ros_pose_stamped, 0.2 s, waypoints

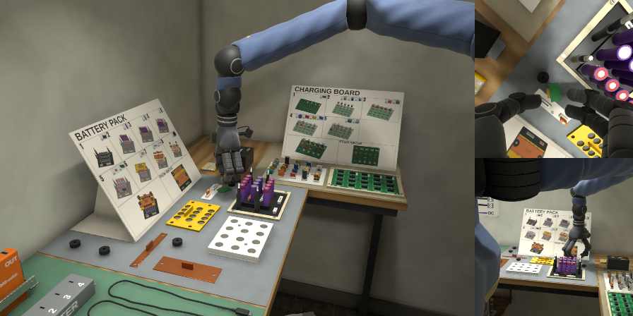R 805 -402 847, 3 -3 -100, -62 79 -4, 39, tips 0 -32 159, 15 30 160, -15 30 160. Base. Camera 459 615 1320, 27 -90 -35, -96 -30 1
pose: {position: {x: 0.8055, y: -0.4023, z: 0.8474}, orientation: {x: -0.326, y: 0.945, z: -0.018, w: 0.011}}
gripper: {position: 0.0389}
thumb: {thumb_x: 0.0000, thumb_y: -0.0317, thumb_z: 0.1588}
index: {index_x: 0.0152, index_y: 0.0298, index_z: 0.1597}
middle: {middle_x: -0.0152, middle_y: 0.0296, middle_z: 0.1598}
base: {forward: 0.0000, left: 0.0000, turn_left: 0.000}

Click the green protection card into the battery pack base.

pose: {position: {x: 0.8052, y: -0.4027, z: 0.8420}, orientation: {x: -0.326, y: 0.945, z: -0.018, w: 0.012}}
gripper: {position: 0.0393}
thumb: {thumb_x: 0.0000, thumb_y: -0.0314, thumb_z: 0.1587}
index: {index_x: 0.0152, index_y: 0.0307, index_z: 0.1597}
middle: {middle_x: -0.0152, middle_y: 0.0300, middle_z: 0.1599}
base: {forward: 0.0002, left: -0.0003, turn_left: 0.001}
